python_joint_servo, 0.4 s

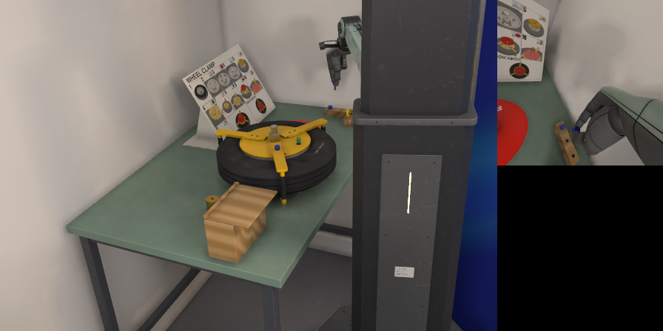R joints -18 22 84 1 -68 -1, 693 222 905, 1 0 -100, 94 33 1, 1, tips 20 42 148, 21 72 150, 8 54 77, -13 52 68. Torso joints 723. Base. Camera -1329 93 1647, 86 21 -47, 19 -98 -8
arm.servo_j([-0.315, 0.388, 1.460, 0.012, -1.194, -0.021])
arm.gripper.move(0.001)
arm.move_thumb(0.020, 0.042, 0.148)
arm.move_index(0.021, 0.072, 0.150)
arm.move_middle(0.008, 0.054, 0.077)
arm.move_ring(-0.013, 0.052, 0.068)
torso.move(0.723)
base.move(0.000, 0.000, 0.000)

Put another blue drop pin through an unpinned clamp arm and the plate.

arm.servo_j([-0.425, 0.278, 1.724, 0.016, -1.356, -0.030])
arm.gripper.move(0.000)
arm.move_thumb(0.022, 0.056, 0.144)
arm.move_index(0.024, 0.058, 0.146)
arm.move_middle(0.008, 0.054, 0.076)
arm.move_ring(-0.013, 0.052, 0.067)
